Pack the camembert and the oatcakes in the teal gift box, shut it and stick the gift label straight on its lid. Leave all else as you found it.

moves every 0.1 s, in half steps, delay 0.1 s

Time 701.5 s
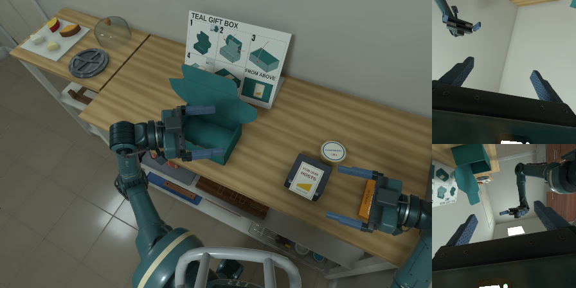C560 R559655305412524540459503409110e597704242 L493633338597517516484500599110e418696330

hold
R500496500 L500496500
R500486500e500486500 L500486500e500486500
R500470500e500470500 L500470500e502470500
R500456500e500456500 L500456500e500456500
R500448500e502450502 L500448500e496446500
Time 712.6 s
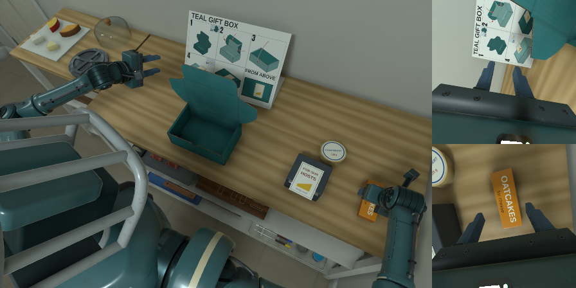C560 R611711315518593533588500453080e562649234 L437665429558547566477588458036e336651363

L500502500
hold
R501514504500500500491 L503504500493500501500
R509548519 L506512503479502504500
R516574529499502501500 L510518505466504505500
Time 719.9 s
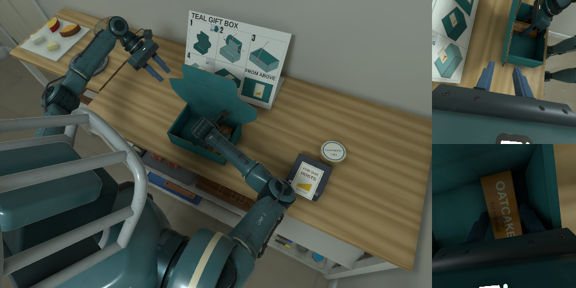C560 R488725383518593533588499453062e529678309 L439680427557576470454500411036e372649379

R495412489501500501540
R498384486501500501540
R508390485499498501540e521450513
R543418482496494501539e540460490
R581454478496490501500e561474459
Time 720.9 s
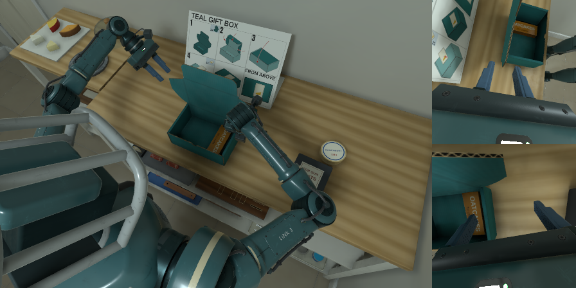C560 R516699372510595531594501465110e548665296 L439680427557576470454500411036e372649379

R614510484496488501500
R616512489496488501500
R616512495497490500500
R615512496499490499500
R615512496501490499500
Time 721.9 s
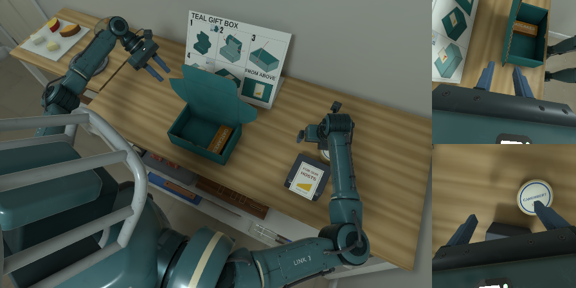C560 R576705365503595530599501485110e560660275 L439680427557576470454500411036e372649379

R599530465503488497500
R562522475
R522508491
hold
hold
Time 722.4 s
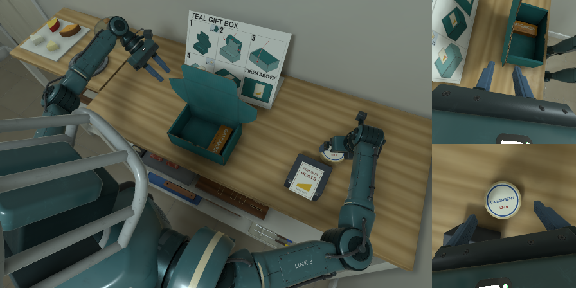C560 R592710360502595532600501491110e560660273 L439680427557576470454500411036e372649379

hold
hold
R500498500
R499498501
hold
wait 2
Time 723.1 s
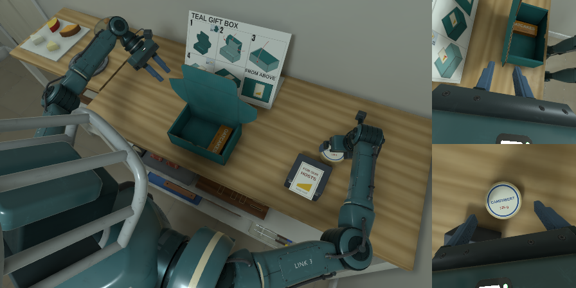C560 R592710360503595532600500491110e560660273 L439680427557576470454500411036e372649379

R498538513
R498574527
R498586530
R501568524
R502538511
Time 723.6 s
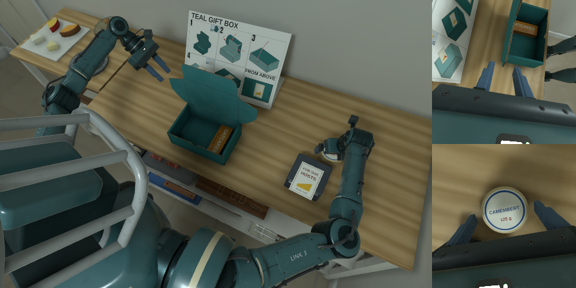C560 R592723365503595532600501491110e557664279 L439680427557576470454500411036e372649379

hold
R500500500
R500500500500500500467
R500500500
hold
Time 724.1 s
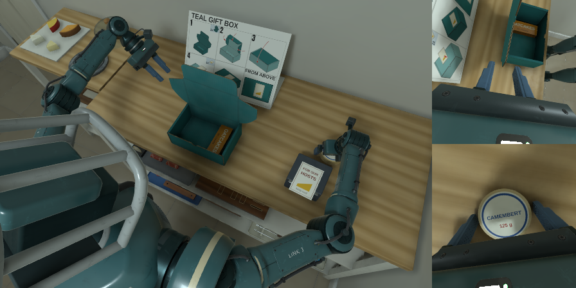C560 R592726365503595532600500491101e555666282 L439680427557576470454500411036e372649379

hold
hold
hold
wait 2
R496456501
R487416504
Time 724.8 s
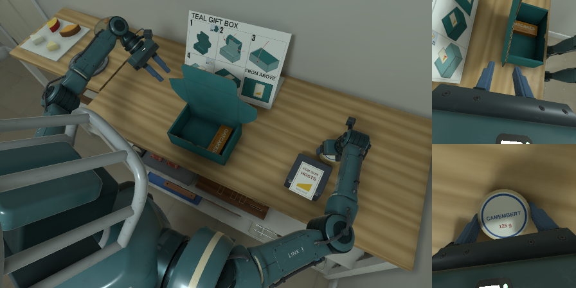C560 R592726365503595532600500491088e555666282 L439680427557576470454500411036e372649379

R460406513500500497500e517466486
R430426522497500497500e510472496
R412440526496502496500
R407444521
R403454511499502496500
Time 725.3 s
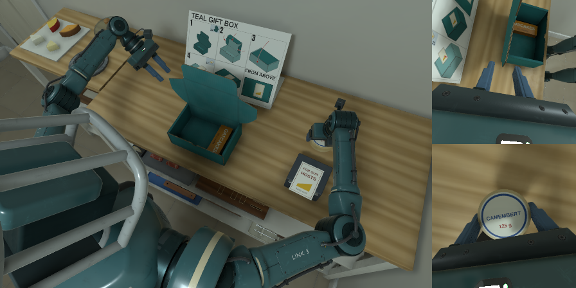C560 R577706370506595530599497490088e558659280 L439680427557576470454500411036e372649379

R399464504499502496500
R394480495497502497500
R391490487496502498500
R393496480496502498500
R395496478496502498500
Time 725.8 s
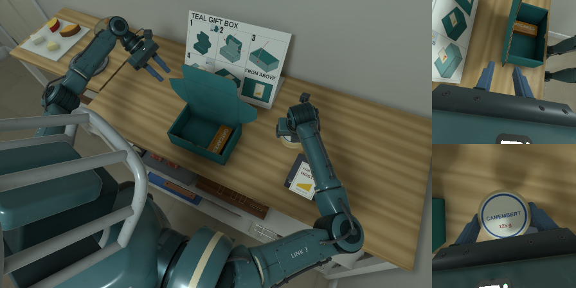C560 R550699369510595528599493488088e558660281 L439680427557576470454500411036e372649379

R392498475
R393496477499502499500e488506525
R393494488
R392490505501502501500
R393490521503504503500
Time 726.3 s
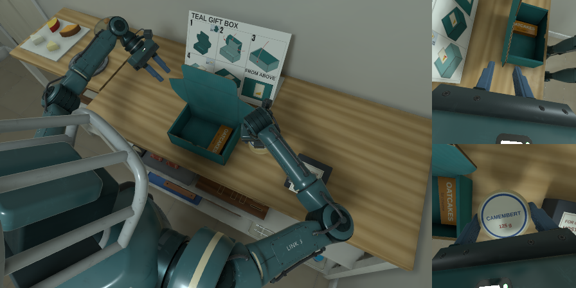C560 R522698365512596526599491486088e555662287 L439680427557576470454500411036e372649379

R396490532504504502500
R398492541506504503500
R401496544506506503500
R400498545506506503500e434500567
R400498542504506504500
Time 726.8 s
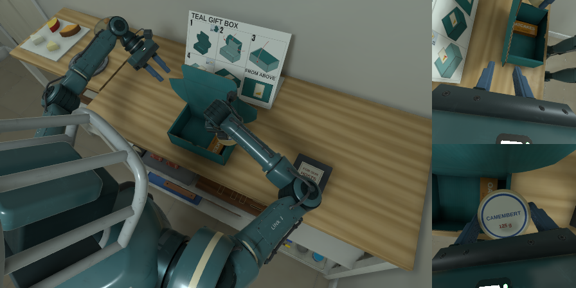C560 R495696375512595529598494481088e541665305 L439680427557576470454500411036e372649379

R397500539504506504500
R397500536503508506500
R394498534503508506500
R401496530503508506500
R437498518
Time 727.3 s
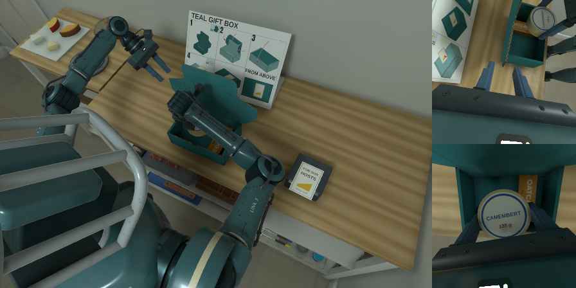C560 R468696385510595531597498474088e521665321 L439680427557576470454500411036e372649379

R479498506
hold
hold
R500500500
hold
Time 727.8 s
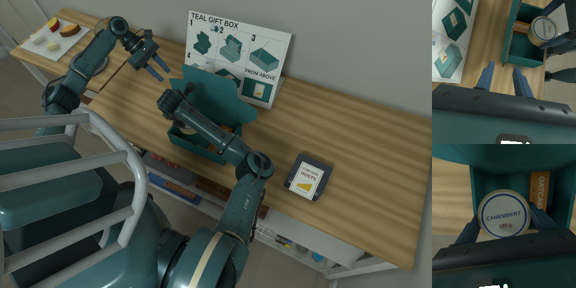C560 R463696387509595531596500473088e514664324 L439680427557576470454500411036e372649379

R507514513
R516538537
R520564544e494512497
R513578532e496522493
R507584516e496532487
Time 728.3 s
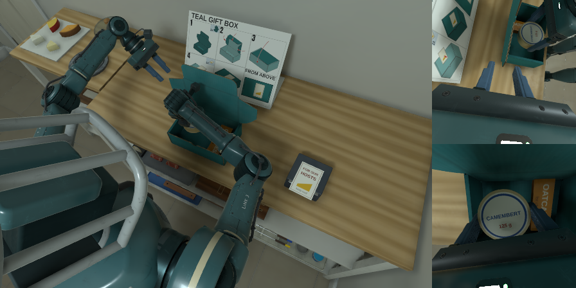C560 R466706393509595531596499473088e513666323 L439680427557576470454500411036e372649379

R501588504e493536484
R500578500
R499558499
R500534500501500501510
R500514500
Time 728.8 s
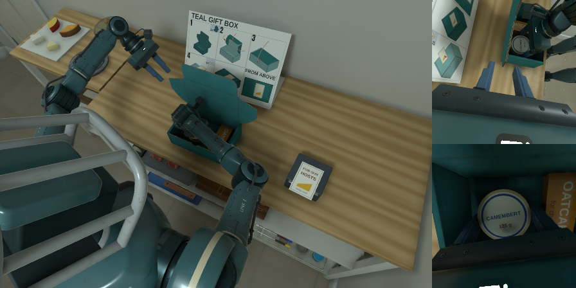C560 R467725394509595531596500473088e511674321 L439680427557576470454500411036e372649379

hold
hold
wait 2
R499452496
R497406494500500500460
R499380493500498500460
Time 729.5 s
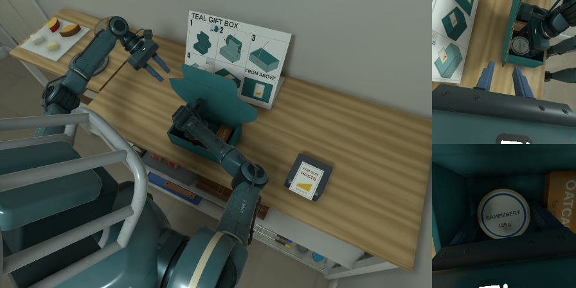C560 R467723394509595531596500473098e512674320 L439680427557576470454500411036e372649379

R507388487499496501460e522450515
R530410480494484505460
R556432469493472510461
R572452460494464514500
R576458456497464514500
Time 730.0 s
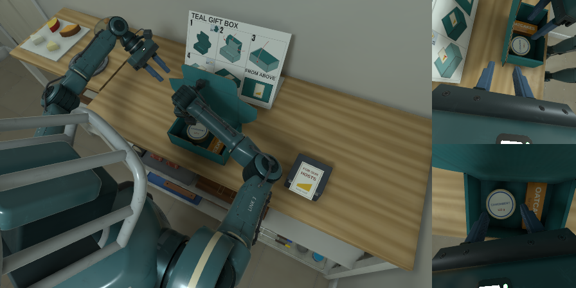C560 R472697389502595530599504483057e522664321 L439680427557576470454500411036e372649379

R579464453498462513500
R582468450498462513500
R585472445501460513500
R585476445504462510500
R587478446505462509500
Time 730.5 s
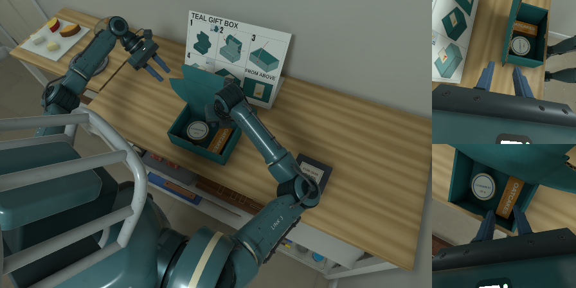C560 R492687377480594526597516517036e542664304 L439680427557576470454500411036e372649379

R588482453508462509500
R588484474513462507500
R582488497515464505500
R567488516518464505500
R550492527518466505500
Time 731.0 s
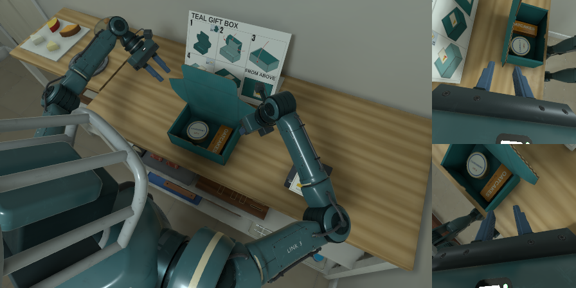C560 R515682368465590527584518550036e554663287 L439680427557576470454500411036e372649379

R537494534520466506500
R526494536521466505500
R519496537523466504500
R514496536523466504500
R513498534523468504500
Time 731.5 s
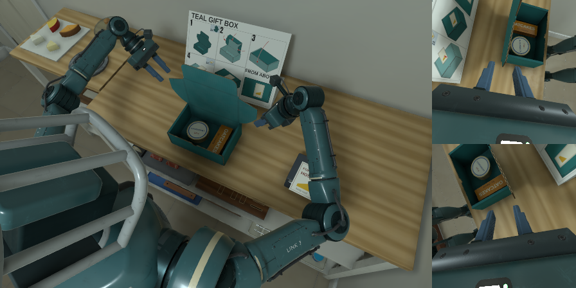C560 R524680376451582529564510576036e553663290 L439680427557576470454500411036e372649379

R512498530521470505500
R507500519514480503500
hold
R500500500
hold
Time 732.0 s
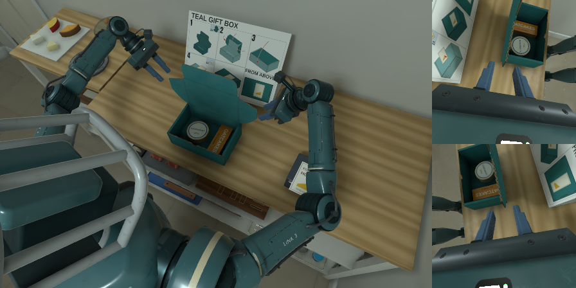C560 R526680382443576530546500589036e550663295 L439680427557576470454500411036e372649379

R499504501 L501504499
R484518509 L510524493
R467534517 L519546485500498500500
R460544521 L530558480
R465544519 L535552481
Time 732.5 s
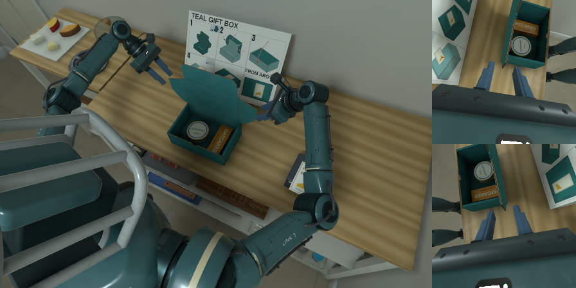C560 R523683383443576530546500589036e549664296 L441684425557576471454500411036e371652378

R478528512 L524530488
hold
L500500500
R499500499500500500464 L499500501500500500464
hold
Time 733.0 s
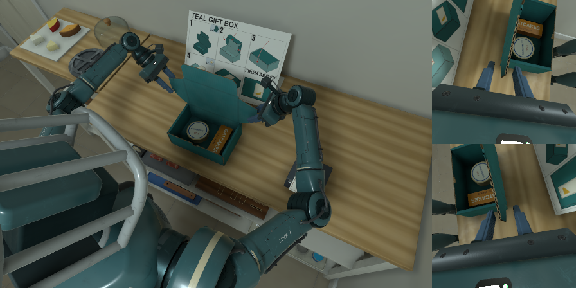C560 R518690386443577530547500588036e546667297 L446691423557577471455500411036e372656378

L500500500
hold
hold
hold
hold
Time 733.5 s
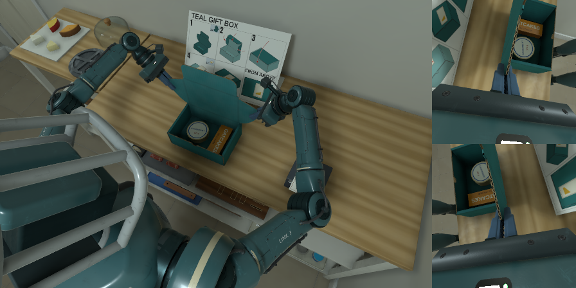C560 R518690386443577530547500588003e546667297 L446691423557577471454500411003e372656378

hold
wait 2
R497500494500516500500 L496500493500484500500
R493500487500532500500e523512457 L495500486500468500500e437508485
R488500484500540500500 L493500481500462500500
R488498484500540500500 L495500480497462500500
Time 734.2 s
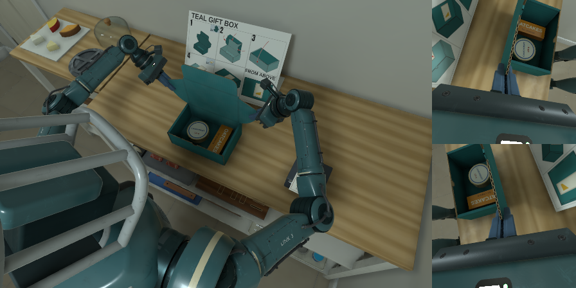C560 R518690385447577536556500583002e548669293 L446691422560577478465501407002e366657376

R488498487500538500500 L496498481497460500500
R486498488500538500500 L498498480497462500500
R483498488499538501500 L498500480499462499500
R483500488499538501500 L501500480499462499500
R483500491501538501500 L503500480497462500500
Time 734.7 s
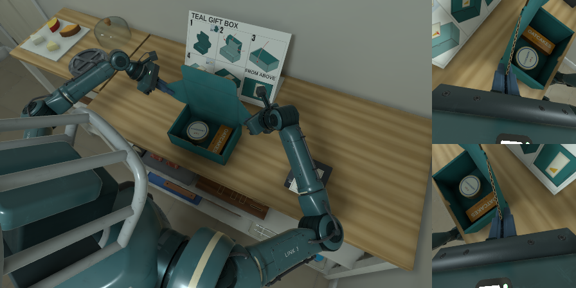C560 R514690381463577552581500558002e552672284 L445691417564576500499500400002e351658371

R482500492501538501500 L503500480497462500500
R482498495500538500500 L505500482497462500500
R480500497499538501500 L506500480497462500500
R480500497501538501500 L508500482497462500500e497494500
R480500497501538501500 L510502482497462500500e503496503
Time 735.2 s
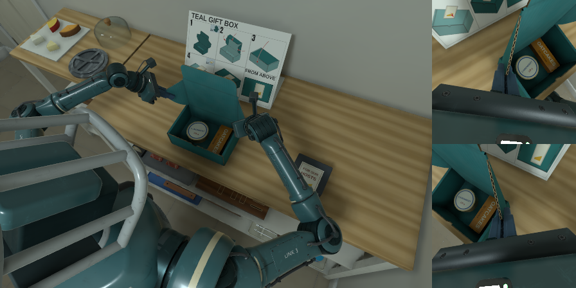C560 R510690380484577562597500526002e551674283 L445691413560577522534501406002e345656368

R480498499500538500500 L510502482499462499500
R480498502501536501500 L512502483499464499500
R480500502501536501500 L512502483499464499500
R479500501503536500500 L512502483500464497500
R477502499507536499500 L512504483503464494500
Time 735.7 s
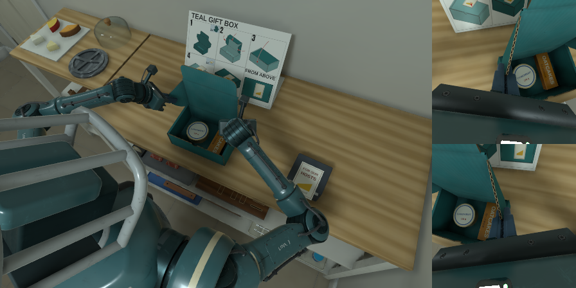C560 R506690379506576564600500491002e545678290 L447691408549576543565501424002e348657369

R477504499510536499500e467514532 L513508482504464493500
R479504501511536498500 L513508482506464492500
R477504502513536499500 L513508482506464492500
R479508501517532498500 L512510483509468489500
R479510498521528496500 L509514483512470486500
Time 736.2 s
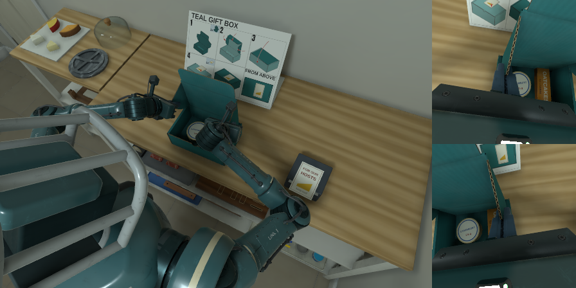C560 R501691379531571564591499458002e536682298 L450692404535570562587501450002e357664371

R482516492527518491500 L503520483520480484500e510532490
R485520490532508487500 L498524483527490482500
R488524487533500485500 L493526484530498483500
R489526486533496483500e511518468 L492528486530502483500
R492528486532492481500e515512467 L492530488533506485500
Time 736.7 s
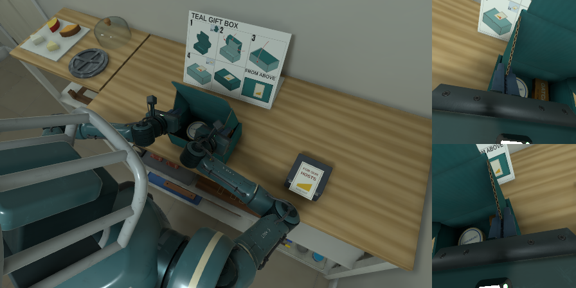C560 R497695377547550573583503444002e531688296 L450696400532550581593497464002e359673368

R495526486530490480500e517510465 L490530490534510487500
R498526486528486477500e518506464 L490530493533512491500
R499526487525484477500 L489528494533514494517
R499516493515488486500 L493520496520510498500
hold
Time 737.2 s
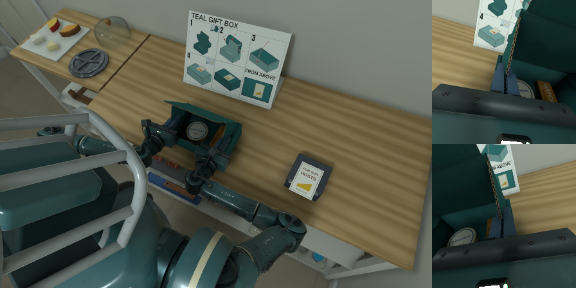C560 R497702373547520586588500452002e536690287 L448703397544519588589500455007e351679361

hold
hold
hold
L474494464
L448488436498500504500e457486483
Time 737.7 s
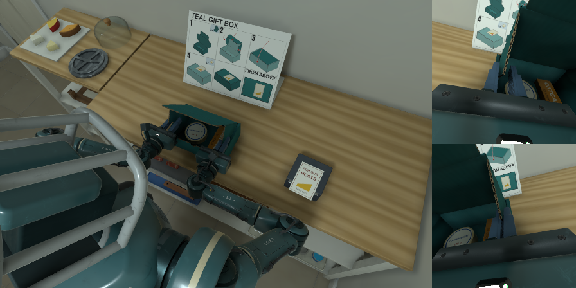C560 R496702373545517588589499455002e536690286 L446704395546517587588501453019e349679359

L423490465495498518500
L416490524493496531500
L427486560493498537500
L446476568493504537539
L459468561493510537500
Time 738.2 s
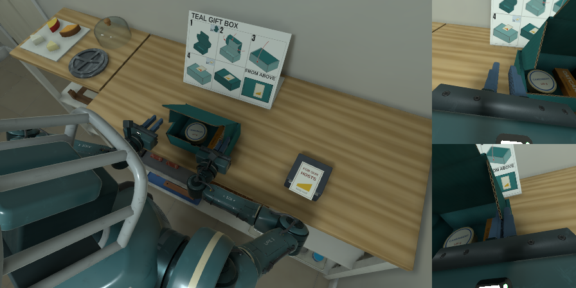C560 R496702373545517588589499455002e536691286 L429701397540530587587518454020e336668357

L463464551493512537500
L468462539493514537500
L474458530493516537500
L484456518492520535500
L494454508493520534500
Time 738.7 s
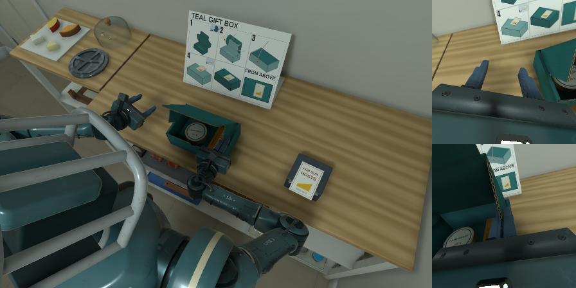C560 R496702373545517588589499455002e536691286 L420691409537548579571540442058e327652355

L504454499493522534500
L513456490493522534500
L522456485495524532500e520474525
L529458484495526532500
L537460487495526532500
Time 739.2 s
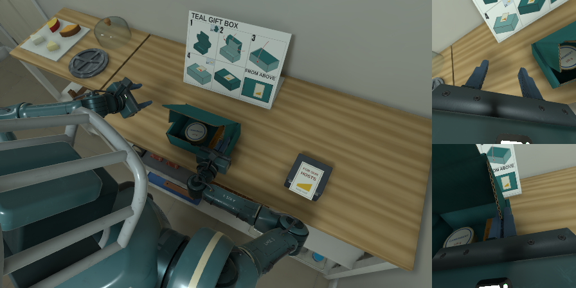C560 R496702373545517588589499455002e536691286 L424678407536565567540554426058e330643359

L544462491496524531500
L554464496495524530500
L561466498495526530500
L571468499496526531500
L578472498496524531500
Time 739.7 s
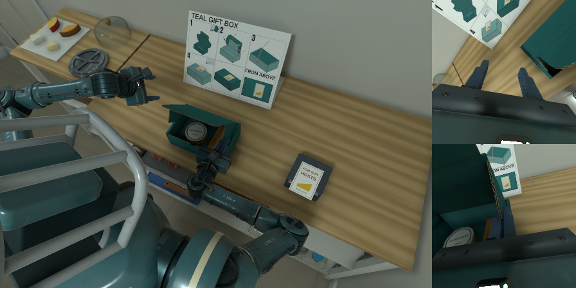C560 R496702373545517588589499455002e536691286 L437669406532576557510557419058e343638369

L587480487492526529500
L588488474491526528500e607464532
L587496462489526527500
L584502452488526525500
L580508442485528525500
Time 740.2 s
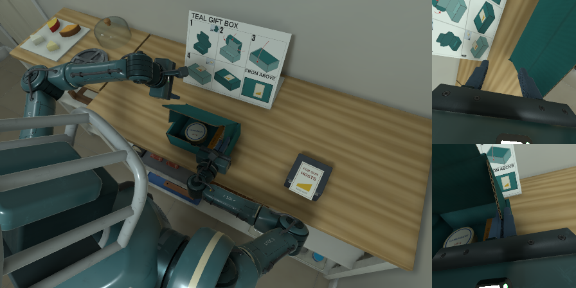C560 R496702373545517588589499455002e536690286 L461665398521588542473547416058e376629379

L568510444487526521500
L542508463490518512500
hold
hold
hold
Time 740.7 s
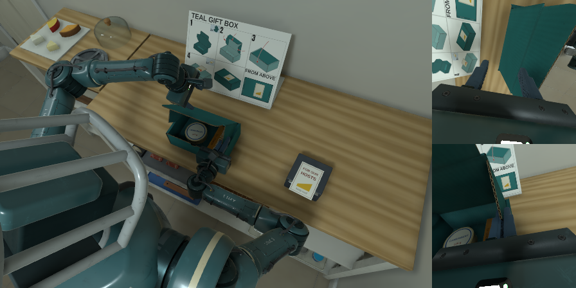C560 R496702373545517588589499455002e536690286 L471667390517593533457537417058e388628379

L485508481
L471520464500498500500
L469534461497498500500
L477546467494498503500
R504500502500502500500 L485556478491500505500
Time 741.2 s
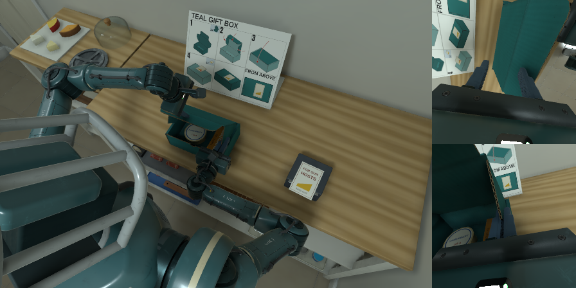C560 R496703372544516588589499455002e536691286 L466671384517593533459537417057e384630380

L493564490490500507500
L503568506490500507500
L508564520490500507490e511522500
L513554529490500507500
L515542533487500507500
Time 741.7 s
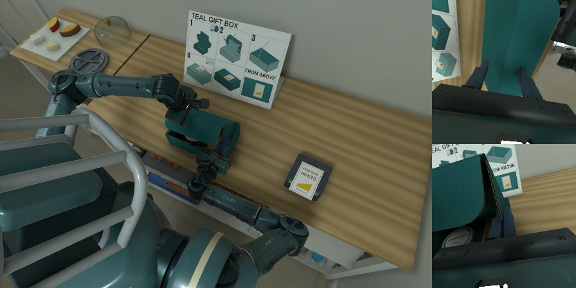C560 R496703372544516588589498455002e537691286 L466685384513596524457527414054e385637380

R499494501 L509526524491500505500
hold
hold
L501504504501500499490
hold
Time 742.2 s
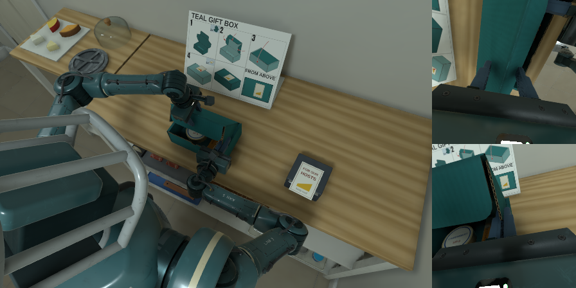C560 R497703373546518587588498453002e536691286 L468689387510598519456521413044e388639380

hold
hold
R497496500503498500510
hold
hold
hold
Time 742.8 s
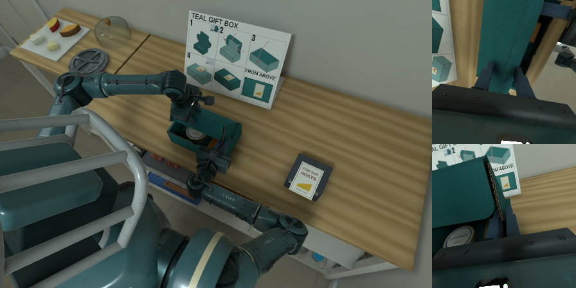C560 R497702373546517587589498454012e536691287 L468689387510598519456522413040e387639380

R500502500
hold
hold
hold
R481500457
R469498417500500500512e498516472 L500506500503500500500
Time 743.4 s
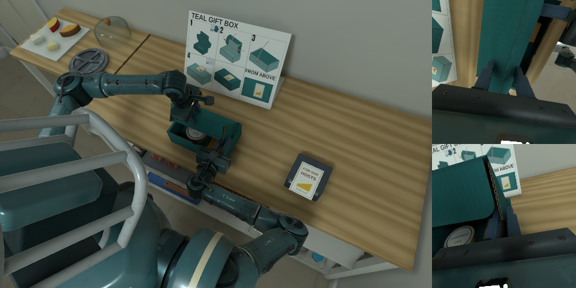C560 R496703373545517588589499454012e536691286 L468689387510598519456522413039e387639380

R495492401e521502453 L496516496514498495500
R537486413500498494500e549480438 L493526487524498488500
R554492438501494483500e561466437 L489534483532498484500
R551500466498488472500 L489534483532500484500
R544506480498486466500 L492536486532500484500
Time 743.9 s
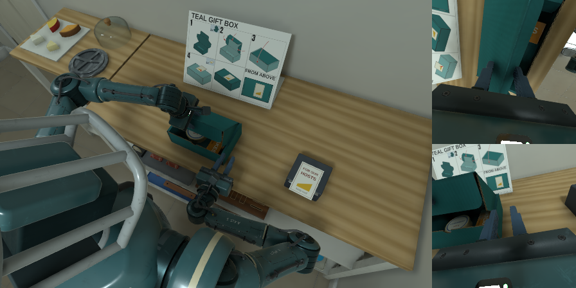C560 R499701352544515589590494456024e543689274 L467693385517593534458538417039e384641380

R542508480497486465500 L493536487532498484523
R540508476497486465500 L493536487529498484500
R540508473495484466500 L495532489522500488500
R539506471495484466500 L495524489501500499500
R541506470495484466500 L493516487480500511500
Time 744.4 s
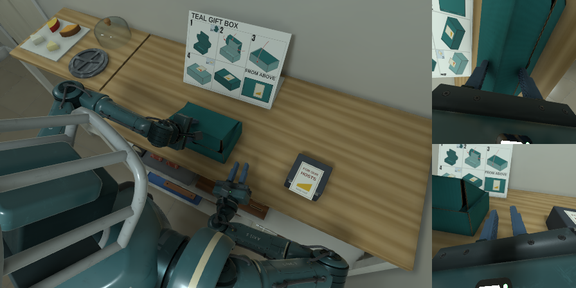C560 R510702346535505594588465469024e554678261 L465701381529577556465563431063e381648380

R542504472495486466500e526446451 L493510487468500516500
R545504469494486464500e524440450 L492508486465500519500
R545500469494486464500 L493510487467500517500
R543502467493486466500 L495514489467502517500
R543500467491486467500 L496524490471500513500
